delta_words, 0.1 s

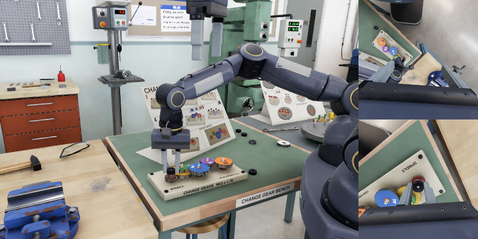R -21 384 760, 0 100 0, -100 0 2, 25. L 61 32 600, 0 100 0, -42 0 -91, 110. Base. Camera 449, 0 29 96, 100 -1 0

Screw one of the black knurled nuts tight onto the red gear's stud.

R near 1 cw 26 close 25 L right 0 tipaway 0 B500500500
